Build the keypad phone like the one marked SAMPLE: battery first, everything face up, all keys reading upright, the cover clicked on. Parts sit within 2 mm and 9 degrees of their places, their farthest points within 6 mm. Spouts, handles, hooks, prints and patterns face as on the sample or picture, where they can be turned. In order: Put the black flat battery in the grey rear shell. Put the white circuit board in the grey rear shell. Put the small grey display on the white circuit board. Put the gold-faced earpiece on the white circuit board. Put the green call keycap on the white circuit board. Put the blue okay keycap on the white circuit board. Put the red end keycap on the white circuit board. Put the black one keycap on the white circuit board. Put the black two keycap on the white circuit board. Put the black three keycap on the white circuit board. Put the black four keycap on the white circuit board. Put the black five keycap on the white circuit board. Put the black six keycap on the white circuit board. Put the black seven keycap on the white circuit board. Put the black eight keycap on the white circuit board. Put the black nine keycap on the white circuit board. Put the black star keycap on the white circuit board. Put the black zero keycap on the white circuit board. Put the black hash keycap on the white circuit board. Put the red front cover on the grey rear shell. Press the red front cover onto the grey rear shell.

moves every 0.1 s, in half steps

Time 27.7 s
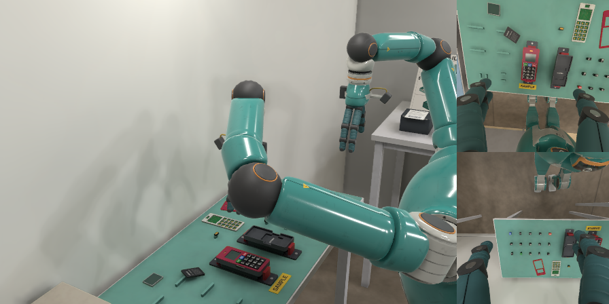C523 R578622553500600501452501412126t500425646i512574647m488574647e639578591 L505638506500600500547500588126t500575645i512426647m488426647e505599434

hold
R500496500e507490492 L500494500
R502484499e518468481 L500482500e497500505
R502468499501500502500e526444469 L503468500501500502500e495494507
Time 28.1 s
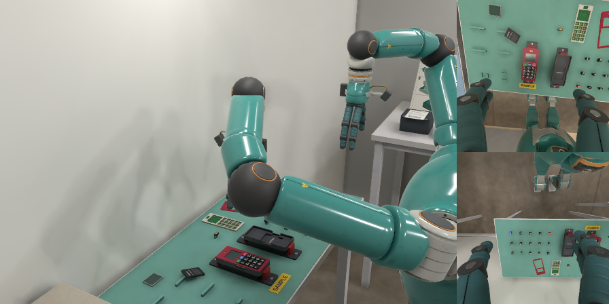C523 R578620552500600501452501412126t500425646i512574647m488574647e641575590 L505635506500600501547500588126t500575645i512426647m488426647e505599434

R502456499e530430461 L502456499e499480506
R502446499501500502500e529428456 L502444499e503470507
R502446499e524432460 L502446499e505466506
R502454499e521436465 L502454499501500502500e507464502
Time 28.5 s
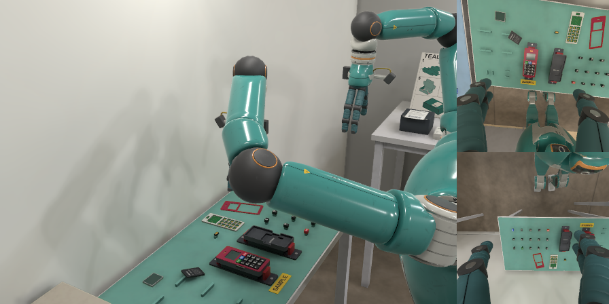C523 R579608552499600501452501412126t500425646i512574647m488574647e647560581 L506623505499600501547499588126t500575645i512426647m488426647e505593435

R500458500501500502500e517440471 L500456500e510462500
R500462500e513446482 L500460500e511460501
R503458500e508450491 L503458500e513458500
R502456499e505452493 L502456499e517454499
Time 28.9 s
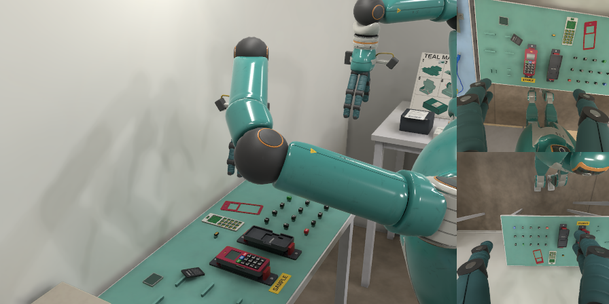C523 R579599552499600502452501412126t500425646i512574647m488574647e650548576 L506613505498600502547499589126t500575645i512426647m488426647e508584435

R500458500e505456496 L500458500500500503500e517456499
R500464500e503460497 L500464500e520460499
R500464500e501462502 L500464500500500500500e522460498
R497464500e498466504 L498466501e526460500
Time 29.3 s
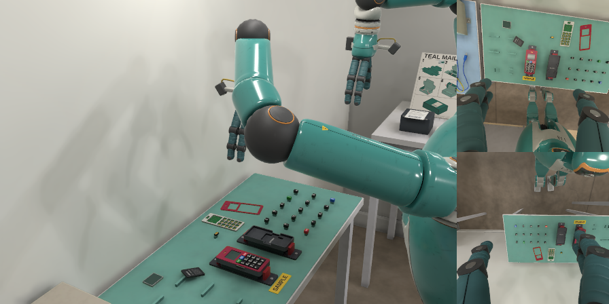C523 R579590552499600502453501412126t500425646i512574647m488574647e650538575 L506604505497600502546500589126t500575645i512426647m488426647e512575435

R496474501e494472505 L498476501499500498500e530464502
R494490502497500497500e491482505 L497496503497500497500e527478504
R494504505e489498506 L493510503499500496500e512498506
R494508505 L494514502
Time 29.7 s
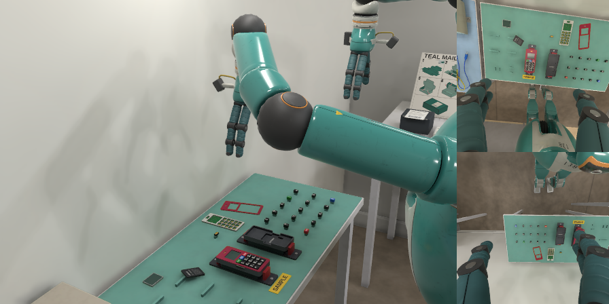C523 R578589553501600501452501412126t500425646i512574647m488574647e649534576 L505604506500600500546499589126t500575645i512426647m488426647e517570436

hold
hold
R505494496500500500500
R503498497 B501500500
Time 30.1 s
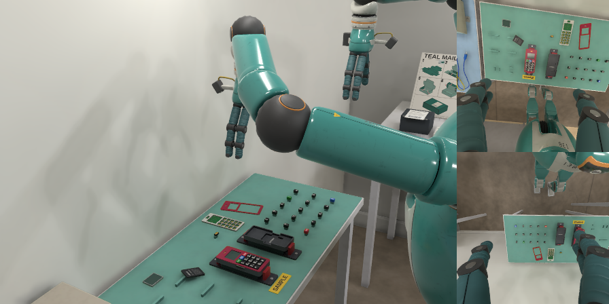C523 R578589552501600501452501412126t500425646i512574647m488574647e648535577 L505604506500600501547499589126t500575645i512426647m488426647e517571436

B510502498
B524505495
R493500503 B539507492
B549509490
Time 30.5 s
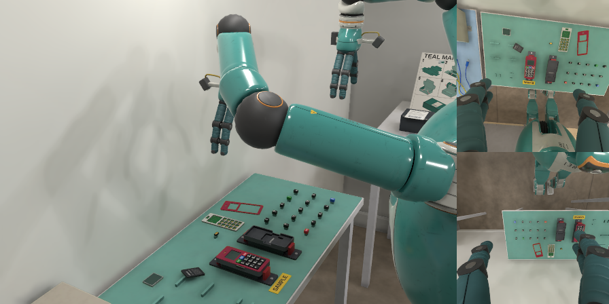C523 R568589557501600501451501413126t500425646i512574647m488574647e640535579 L495604511500600501548499588126t500575645i512426647m488426647e507571440

B555510489
B553510489
B545509490
B533506493
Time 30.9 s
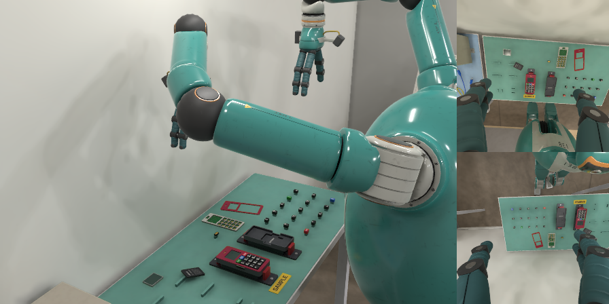C523 R548589566501600500448501414126t500425646i512574647m488574647e622535586 L473604523500600501551499586126t500575645i512426647m488426647e484571451

B518503496
hold
hold
hold
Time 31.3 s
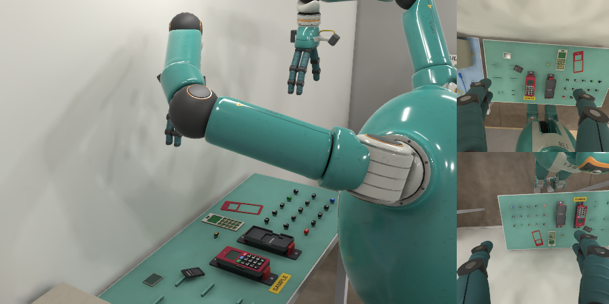C523 R548588567501600501448501415126t500425646i512574647m488574647e618535587 L473603524500600501551499586126t500575645i512426647m488426647e480571454

hold
hold
hold
hold
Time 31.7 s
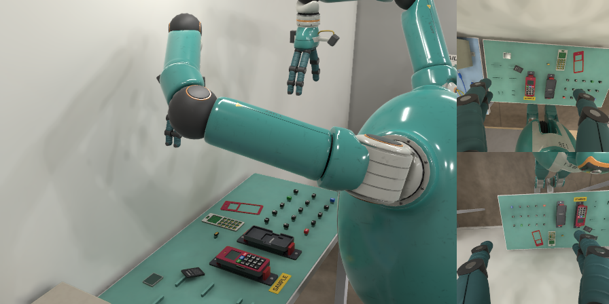C523 R547589567501600501448501415126t500425646i512574647m488574647e618535587 L472604524500600501551499586126t500575645i512426647m488426647e480571454

hold
hold
hold
E501508
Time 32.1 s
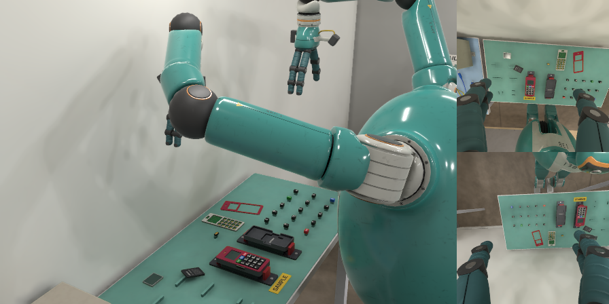C523 R547589567501600501448501415126t500425646i512574647m488574647e618535587 L472604524500600501551499586126t500575645i512426647m488426647e480571454

E504532
E508565
E511596
E513614
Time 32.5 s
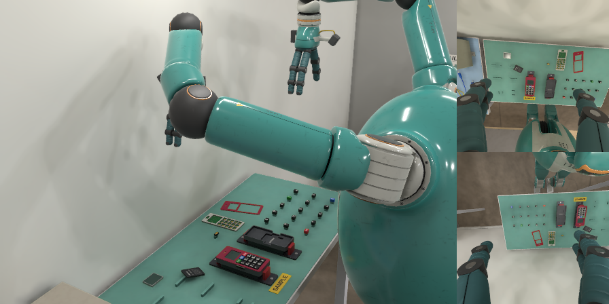C523 R547588567501600501448501415126t500425646i512574647m488574647e618535587 L472604524500600501551499586126t500575645i512426647m488426647e480571454

E513614
E511595
E507561
hold
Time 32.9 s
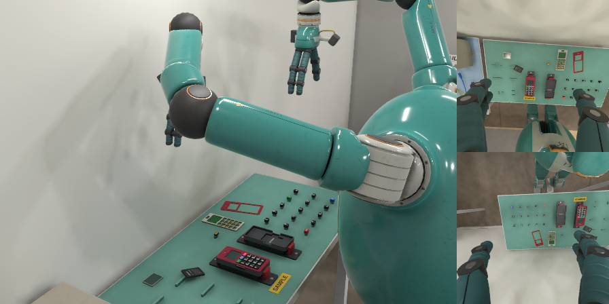C523 R547588567501600501448501415126t500425646i512574647m488574647e618535587 L472604524500600501551499586126t500575645i512426647m488426647e480571454

hold
hold
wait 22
R501500502
R503498508501500502500
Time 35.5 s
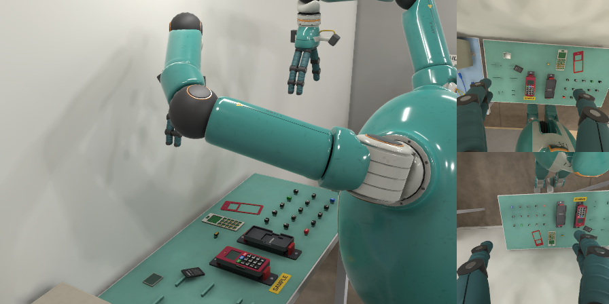C523 R547588567501600501448501415126t500425646i512574647m488574647e619535587 L472604524500600501551499586126t500575645i512426647m488426647e480571454

R506496518502502503500
R509496528502504503500e521500501
R515494539504504505500e528500501
R518492547506504505500e535504506
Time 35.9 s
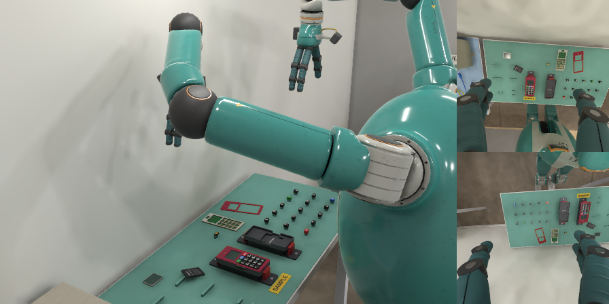C523 R549587573498600503446501416126t500425646i512574647m488574647e623535588 L472604524500600501551499586126t500575645i512426647m488426647e480571454

R523492553506504505500e540508510
R528494559505504506500e546510510
R532498566506504508500e551516511
R536502568504504509500e552520513
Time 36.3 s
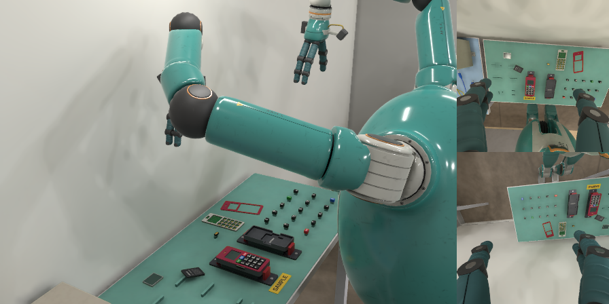C523 R554586584494600506444502417126t500425646i512574647m488574647e633538590 L472604524500600501551499586126t500575645i512426647m488426647e480570454

R541508570503504508500e553528517
R541510570502502506500e553532520
R541522567501500504500e547538522
R539530561499496506500e547546525
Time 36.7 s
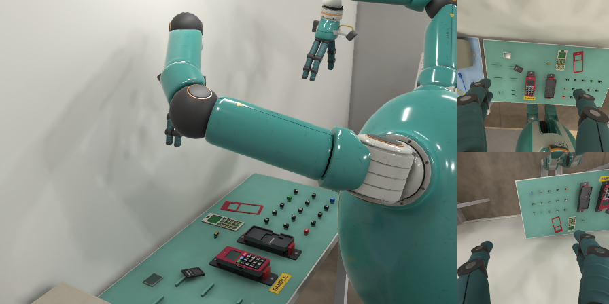C523 R563588599488599508442500419126t500425646i512574647m488574647e645545595 L472604524500600501551499586126t500575645i512426647m488426647e480571454

R534540555498494504500e542552528
R528548549495492504500e533556530
R520556540495488504500e523558530
R510566530496482501500e514564535
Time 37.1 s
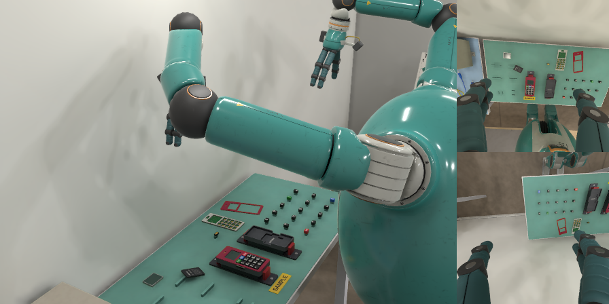C523 R570600611484599503448494415126t500425646i512574647m488574647e652558602 L472604524500600501551499586126t500575645i512426647m488426647e480571454

R499568518496478501500e502564536
R490572507494476499500e494562535
R482572496494472499500e479560536
R472570486496468498500e469558536
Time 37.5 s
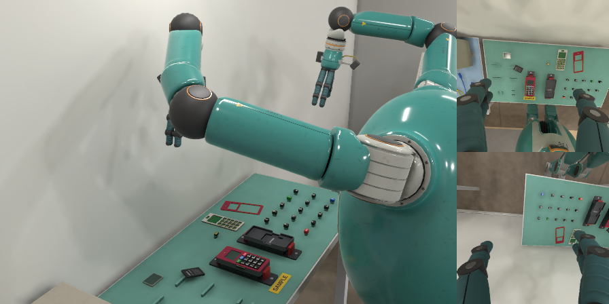C523 R569616613484599496465490407126t500425646i512574647m488574647e651572610 L472604524500600501551499586126t500575645i512426647m488426647e480571454

R465562477499464498500e460552533
R461564469499462496500e451548532
R459558466499462496500e447538526 Le494508502
R458552462502460496500e446528521
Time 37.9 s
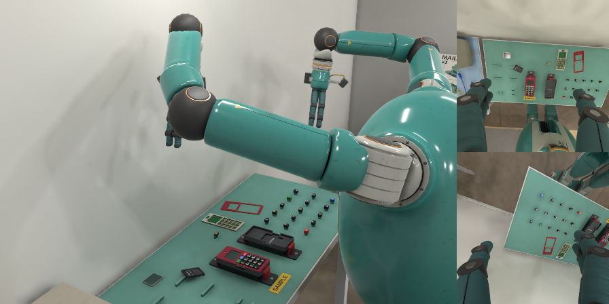C523 R560630607489599490492489401126t500425646i512574647m488574647e640583616 L472605524500600500551500586126t500575645i512426647m488426647e479572454

R460540457506460498500e445522517
R463542455505462496500e441522515
R467540457505464496500e443514511
R468526461508466497500e448504507
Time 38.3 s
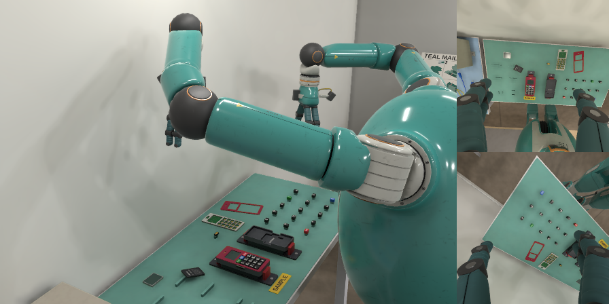C523 R552638598494599492521493403126t500425646i512574647m488574647e628587620 L472604524500600501551499586126t500575645i512426647m488426647e480571454

R475524464508470497500e448504504
R480520467508472497500e454500502
R482516473508474497500e460498500
R486512478506478498500e467496500
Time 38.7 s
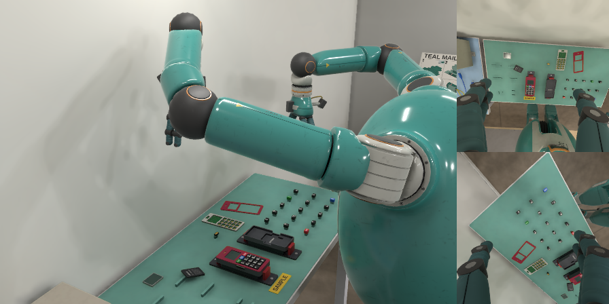C523 R547643591498600497542498409126t500425646i512574647m488574647e617587620 L472604524500600501551499586126t500575645i512426647m488426647e480571454

R489510483506484498500e474496499
R493508488503488498500e480498500
R495500494
R499504496500498500500
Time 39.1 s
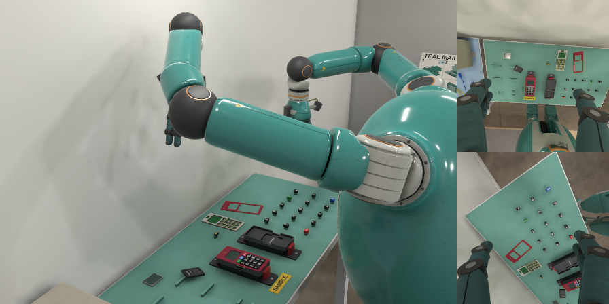C523 R545644588500600500550500414126t500425646i512574647m488574647e613586620 L472604524500600501551499586126t500575645i512426647m488426647e480571454

R500500500
hold
hold
Rt500501500i500499500m500499500 Lt500499500i500501500m500501500
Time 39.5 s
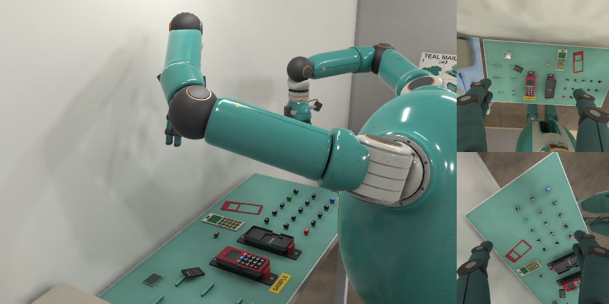C523 R545644588500600500551500414126t500425646i512574647m488574647e613586620 L472604524500600501551499586126t500575645i512426647m488426647e480571454

Rt500509500i500491500m500491500 L500504500t500491500i500509500m500509500e502494496
Rt500512500i500488500m500488500 L500508497500496500500t500488500i500512500m500512500e503490490
Rt500511499i500489499m500489499 L500516493501492502500t500489500i500511500m500511500e502488483
Rt500508499i500490499m500490499 L500528490501488502500t500492500i500511500m500511500e499490476
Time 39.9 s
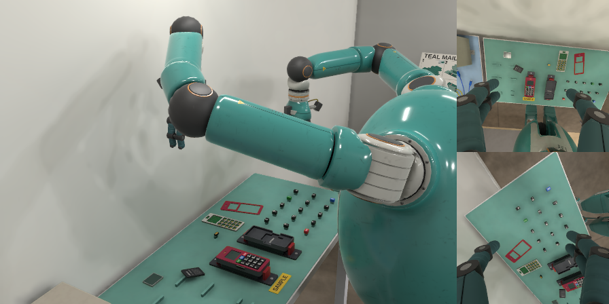C523 R545644588500600500551500414107t500437646i512562647m488562647e613586620 L472606523499600501549499587108t500564646i512438647m488438647e480569452

Rt500506500i500489500m500489500 L500540487502482503500t500494500i500511500m500511500e497494472
Rt500506500i500488500m500488500 L499548486501478504500t500494500i500511500m500511500e494506472
Rt500506500i500488499m500488499 L499548483501478504500t500494500i500511500m500511500e494512472
Rt500507500i500488494m500488494 L499550483502478503500t500493500i500511496m500511496
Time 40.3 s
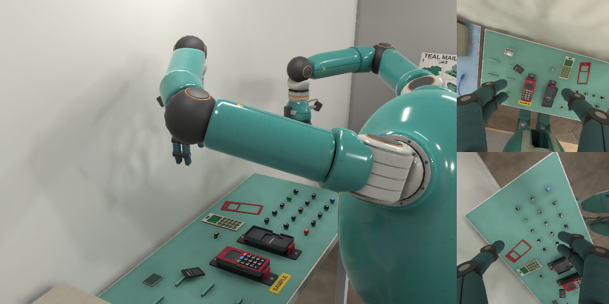C523 R545644588500600500551500414083t500446646i512546646m488546646e613586620 L472617520496600502533500594085t500555646i512453647m488453647e479570446

Rt500508500i500487488m500487488 L498550484501478504500t500492499i500511491m500511491
Rt500509499i500487486m500487486 L498552484501478504500t500492500i500513485m500513485
Rt500509495i500490490m500490490 L499550483501478504500t500491496i500511488m500511488
Rt500509491i500497495m500497495 L499550483501478504500t500491493i500511493m500511493
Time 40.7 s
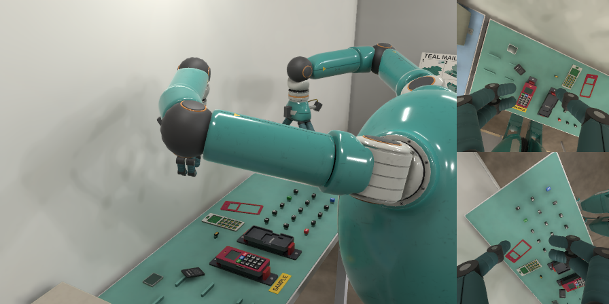C523 R545644588500600500551500414058t500455644i512531632m488531632e613586620 L472626517493600502519500598060t500546645i512468633m488468633e478574441

Rt500510489i500498499m500498499 L499550483501478504500t500491489i500503497m500503497
Rt500512489i500498500m500498500 L499550483501478504500t500488487i500504499m500504499
Rt500509496i500497499m500497499 L501550484499478506500t500490491e494528489
Rt500507502i500491497m500491497 L499550486499478506500t500492495
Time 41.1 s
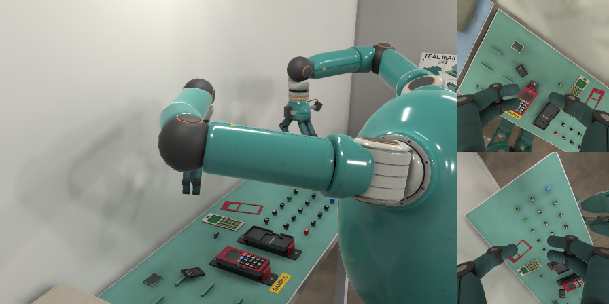C523 R545644588500600500551500414042t500469632i512528631m488528631e613586620 L471638513489599500502500600040t500531631i512474631m488474631e476579438

Rt500496502i500499500m500499500 L499550486501478504500t500499502i500502500m500502500
Rt500499497i500502501m500502501 L499552483501478504500t500497502i500508498m500508498
L499550483498478504500t500499499i500501500m500501500
Rt500502497 L498550484498476504500t500497498
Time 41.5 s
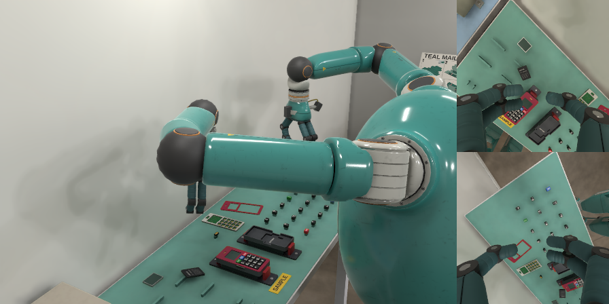C523 R545644588500600500551500414040t500470630i512527630m488527630e613586620 L471650509485599497483500598032t500527630i512478630m488478630e476584436

Rt500503498i500496498m500496498 L498550484498476504500i500497501m500497501
Rt500501499i500501500m500501500 L499552483498478504500
L501550484499480506500i500499500m500499500
L501550484499478506500i500499500m500499500
